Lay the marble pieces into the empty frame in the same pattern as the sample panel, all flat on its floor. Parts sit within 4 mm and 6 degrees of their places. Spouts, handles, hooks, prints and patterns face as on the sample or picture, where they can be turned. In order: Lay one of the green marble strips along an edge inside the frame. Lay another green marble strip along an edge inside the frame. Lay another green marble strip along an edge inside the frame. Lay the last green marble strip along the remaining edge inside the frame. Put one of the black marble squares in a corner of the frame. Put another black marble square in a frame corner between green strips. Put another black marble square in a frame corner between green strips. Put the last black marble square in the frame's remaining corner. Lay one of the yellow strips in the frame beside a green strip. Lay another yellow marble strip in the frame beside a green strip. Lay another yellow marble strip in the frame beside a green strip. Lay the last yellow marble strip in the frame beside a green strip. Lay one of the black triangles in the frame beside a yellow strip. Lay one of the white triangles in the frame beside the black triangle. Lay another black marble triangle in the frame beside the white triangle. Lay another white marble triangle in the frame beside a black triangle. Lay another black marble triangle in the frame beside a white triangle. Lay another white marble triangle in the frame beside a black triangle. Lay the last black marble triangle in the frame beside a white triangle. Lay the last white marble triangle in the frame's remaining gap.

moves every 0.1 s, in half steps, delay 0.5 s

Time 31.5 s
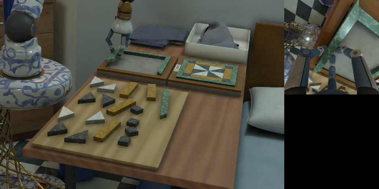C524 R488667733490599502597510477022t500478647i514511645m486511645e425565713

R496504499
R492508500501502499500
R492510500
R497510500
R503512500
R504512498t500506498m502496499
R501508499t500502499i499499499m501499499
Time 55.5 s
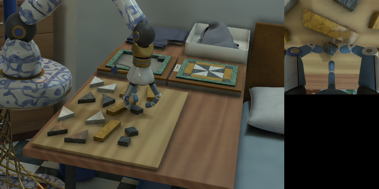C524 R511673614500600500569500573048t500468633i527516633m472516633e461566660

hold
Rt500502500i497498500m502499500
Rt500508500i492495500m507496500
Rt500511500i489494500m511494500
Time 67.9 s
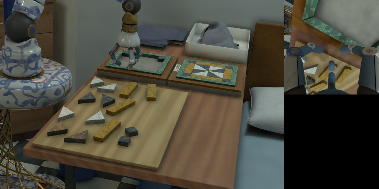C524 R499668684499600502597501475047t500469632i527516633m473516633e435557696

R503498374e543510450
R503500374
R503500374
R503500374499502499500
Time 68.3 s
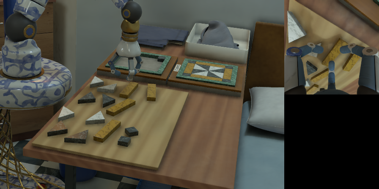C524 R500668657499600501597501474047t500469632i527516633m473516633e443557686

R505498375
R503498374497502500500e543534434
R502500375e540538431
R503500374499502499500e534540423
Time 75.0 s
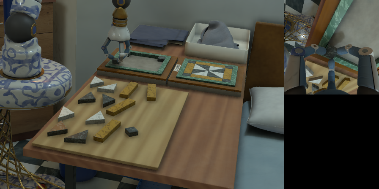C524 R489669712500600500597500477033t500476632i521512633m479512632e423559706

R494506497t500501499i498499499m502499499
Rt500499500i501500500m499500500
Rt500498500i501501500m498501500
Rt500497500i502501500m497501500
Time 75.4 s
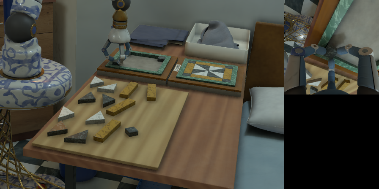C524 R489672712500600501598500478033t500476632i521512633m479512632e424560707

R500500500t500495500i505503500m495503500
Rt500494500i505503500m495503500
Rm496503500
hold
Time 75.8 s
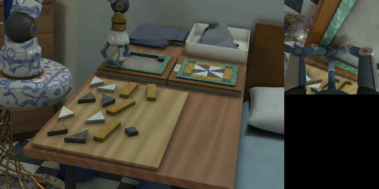C524 R488673712500600501598500478033t500475632i521512633m479512632e424560707

R500496497m498502500
R500490497
R501482490500502500500
R504476471500506500500m500500501
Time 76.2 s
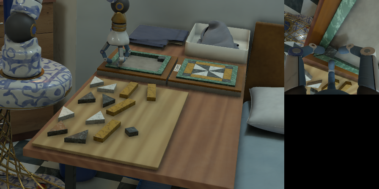C524 R488673712500600501598500478044t500470632i526515633m474514632e424560707

R507476444500510500500m501499500e500486479
R511484416500516500500e511488475
R514494394499520501500e522490469
R516498377499522501500e532494467
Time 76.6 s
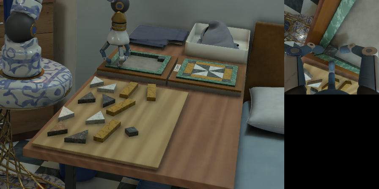C524 R488672711501600501598500478048t500468632i527516633m472516632e424558706

R517498373500522500500e538496467
R517500373500522500500
R517500373497522500500
R517500373497524500500
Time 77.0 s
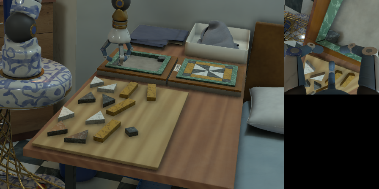C524 R490668697501600501595500469047t500468632i527516633m473516632e426555700

R516500375497524500500e555516466
R516500372497522500500e559520464
R517498373499522499500e560524457
R517500373499522499500
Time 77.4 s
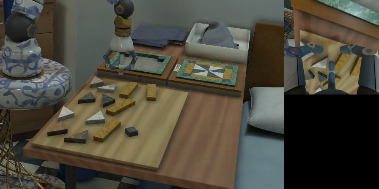C524 R494668669500600502588501453047t500468632i527516633m473516632e436555692

R517500373499524499500
R517500373499524499500
R516500372499522501500e559540435
R517500373499522501500e556546429
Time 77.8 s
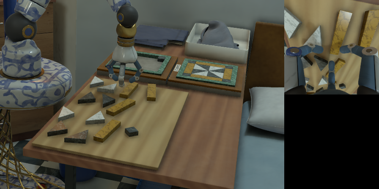C524 R498668641500600501579500438047t500468632i527516633m473516632e448559683

R517502373499522499500e548548422
R517508373497522497500
R516514390499520499500
R514520413499516499500
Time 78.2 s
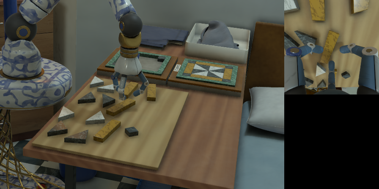C524 R501668613500600501567501425047t500468632i527516633m473516632e462567668

R508520440497512497500
R504516469499506499500
R504510490499502499500
R503504497
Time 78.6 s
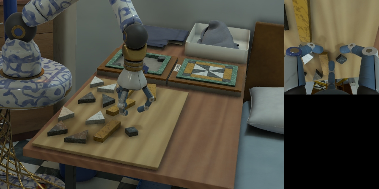C524 R505669585499600501553501415047t500468632i527516633m473516632e471578650

hold
hold
hold
hold
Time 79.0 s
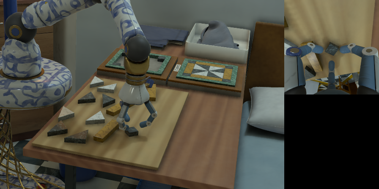C524 R506673574499600501547501412047t500468632i527516633m473516632e473583643

R500506500
R499514501
R499514501
R500512500t500502500i497498499m502499500
R500508500t500508500i492495499m507496500
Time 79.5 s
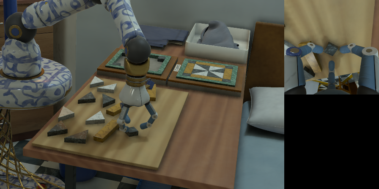C524 R506673574500600500547500412047t500468632i527516633m473516632e473583643

Rt500511500i489494499m510494500
Ri491495500m510494500
Rt500504500i496498500m504498500
Rt500500498i497498497m503499497
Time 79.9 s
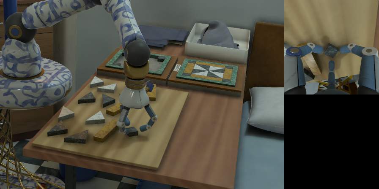C524 R506676574500600500547500412047t500468632i527516633m473516632e473584643

Rt500503496i494497495m505497495
Rt500504497i493496495m507496495
R500498500
R500484500
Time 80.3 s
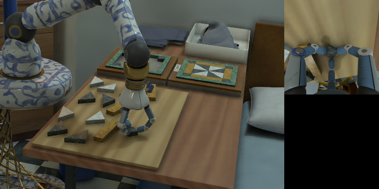C524 R506676574500600500547500412032t500476634i520512634m479512634e474584643

R502470504e496490510
R502456518500502500500e494482524
R505450539500506500500
R509462567500510500500
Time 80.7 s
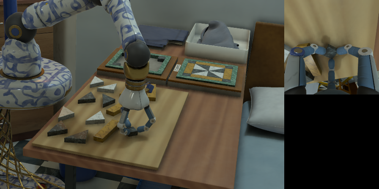C524 R506676574500600500547500412033t500475633i520511633m479512632e474584643

R515478594500514500500t500504498i494497497m505497498
R517490610501518501500t500503498i495497497m505498498
R517498618501520501500m504498498e485484589
R518500621501520501500t500504498m505498498e483490590
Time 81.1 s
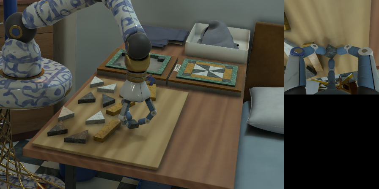C524 R507668578500600500545500411033t500475633i520511633m479512632e472580648

R519500622501520501500m505497497
R518500621501520501500i494496497m506497497
R518500621501518501500i494496496
R519498622500518500500e471502577
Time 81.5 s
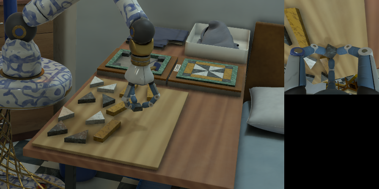C524 R510665601501600500533500406033t500475633i520511633m479512633e468574665

R519500619500520500500e473508575
R519500619501520501500t500505497e472510567
R518500621501520501500e471512562
R518500621500520500500e471514560
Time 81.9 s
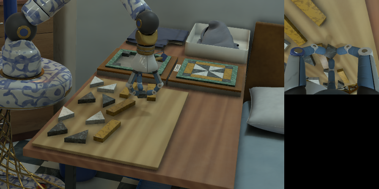C524 R514665625500600500520500402033t500475633i520511633m479512633e464572679

R519500619500520500500e473516554
R520500621503520500500e476522551
R519500619503518500500
R517500615500518500500
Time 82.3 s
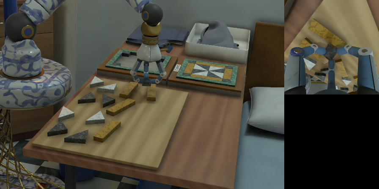C524 R519665655500600500504500400033t500475633i520511633m479512633e456574699

R517500610500518500500
R513504587503514500500
R510508560503510500500e497522521
R506510532
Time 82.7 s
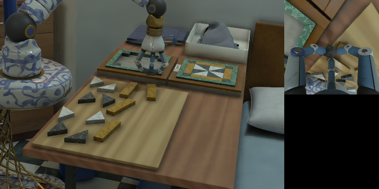C524 R523665682500600500489500401033t500475632i520511633m479512633e450579711

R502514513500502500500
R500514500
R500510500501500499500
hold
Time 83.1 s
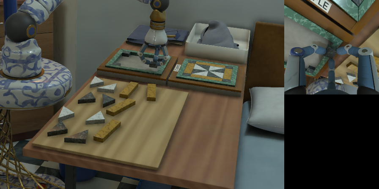C524 R526666700500600500479500402033t500475632i520511633m479512633e448582716

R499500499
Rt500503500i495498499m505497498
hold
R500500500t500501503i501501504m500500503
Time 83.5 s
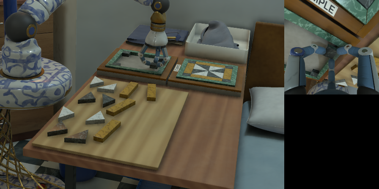C524 R526669703500600500477500403033t500475632i520511633m479512633e449586718

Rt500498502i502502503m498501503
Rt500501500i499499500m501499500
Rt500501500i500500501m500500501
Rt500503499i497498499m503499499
